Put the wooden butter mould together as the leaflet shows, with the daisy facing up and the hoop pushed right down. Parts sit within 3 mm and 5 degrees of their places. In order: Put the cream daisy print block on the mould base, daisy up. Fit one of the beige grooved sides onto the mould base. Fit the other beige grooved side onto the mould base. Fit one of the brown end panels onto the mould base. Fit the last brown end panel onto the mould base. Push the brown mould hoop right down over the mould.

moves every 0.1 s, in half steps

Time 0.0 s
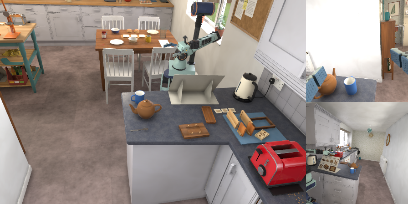C537 R541686680413507451451487586138e660685781

hold
hold
R497500500499502499500
R496500499496504496500
R493502499494506494500
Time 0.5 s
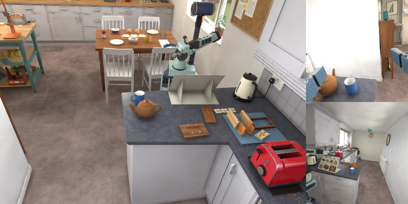C537 R541686680412507453452490587138e659684780

R490502501493506493500e489482494
R487500502490510487500
R484500502487512485500
R483502500486514486500e481474482
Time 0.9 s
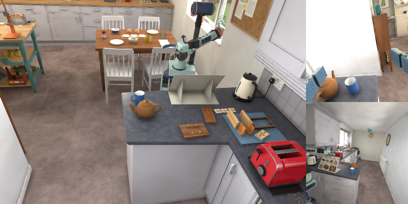C537 R538686680410512459459501591138e656680778

R480500500482518485500e476468482
R477500503479520482500e470462479
R476498504476522482500e467460479
R476496507473526482500e463458478
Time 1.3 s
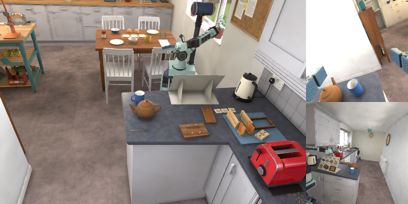C537 R533686681406519471475522594138e650672773

R475496509470528482500e456456476
R473494510466530480500e450454476
R472490514463534480500e445454476
R472488520462538482500e439454476
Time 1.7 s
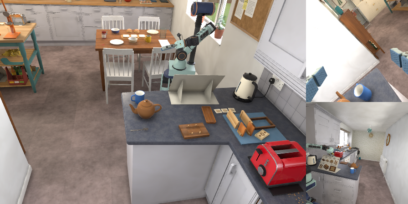C537 R527684684405528488503548588138e640662768

R470486524460540483500e435454478
R470482527456544485500e428454479
R471478533452548486500e421458481
R469476540450552488500e414460485
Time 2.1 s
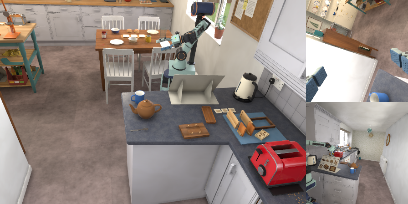C537 R521680690408539509537572559138e624652764

R469474548450556490500e409462489
R471472555449560492500e407466492
R480482543462548488500e409474501
R510518493497500472500e429482512
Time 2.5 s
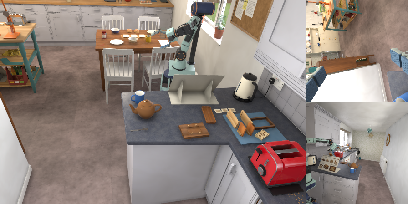C537 R516676699420554526559579519138e604645763

R542550446525454457500e448488519
R565560426536430454500e458490517
R572560425536424454500e456492513
R580560424535420456500
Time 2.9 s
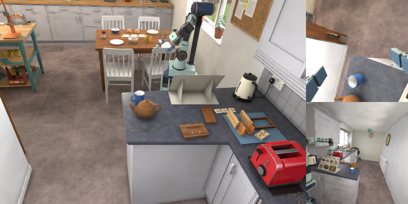C537 R530688684434575505558546568138e593643766

R589558427531418460500
R590544437517436466500
R586526450501462470500e476498499
R583518458493478473500e482500499
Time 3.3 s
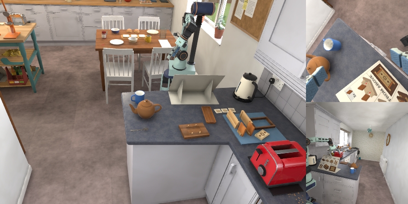C537 R547696673452587491534527590138e586642766

R586516461493480473500
R589514464494480475500
R589512467497482475500
R592512470497480475500
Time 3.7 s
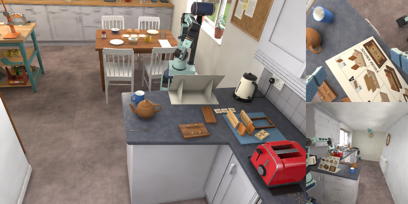C537 R568700664474595482524524594138e582642764

R590512474497480475500
R592510478498482476500e500500489
R590508480498484476500
R605508479498480476500
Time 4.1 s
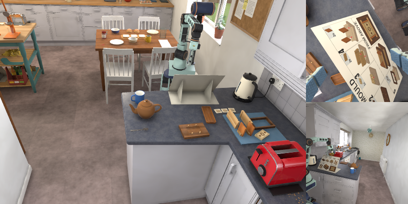C537 R588702660494597479515522596138e581642762

R596506485500484480500
R557504491498506482500e507502493
R508502497497538483500
R479498502497560486500
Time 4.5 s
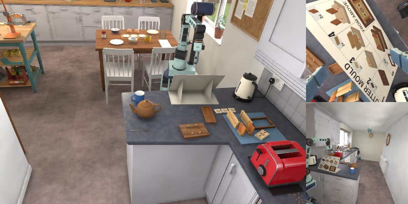C537 R597702658502597477532521593138e582643760

R466496503497566489500
R470496502497562489500
R473496502497558489500
R473496502496556487500
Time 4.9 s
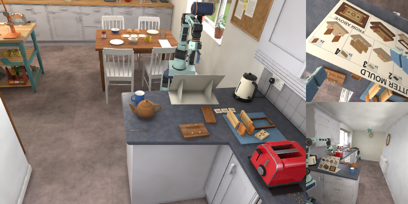C537 R591702659500597475572517567138e583642763

R475496503496552487500
R476494504497548489500
R477494503497544489500
R477496503496542490500
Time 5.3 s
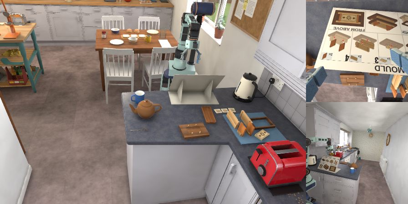C537 R585700659500596472592511537138e583642766

R480496503497538492500
R483496503499534490500
R486498503497530492500e493500507
R486498503499526493500
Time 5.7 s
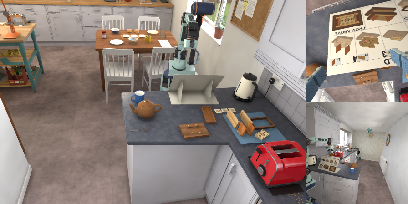C537 R582700660499596470599505514138e584642768

R489498503499526493500
R489498503497522494500
R490498501499516496500
R496498501499510496500
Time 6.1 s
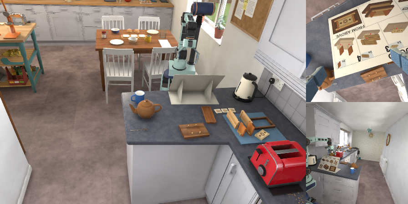C537 R580699660499595469600501499138e583642769

R497500500
R499500501500502500500
hold
hold
B500499499
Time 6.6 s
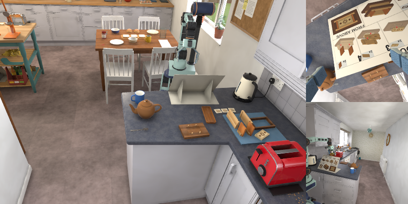C537 R579699661499595469600500497138e583642769

B501497494
B502492485
B503487474
B503482464
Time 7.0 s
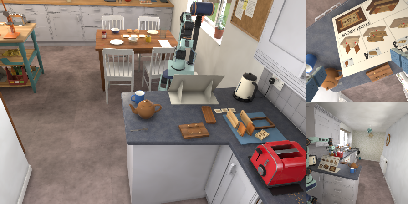C537 R571699660497595469600500493138e579642769

B504478456
B505474448
B505471442
B506468437
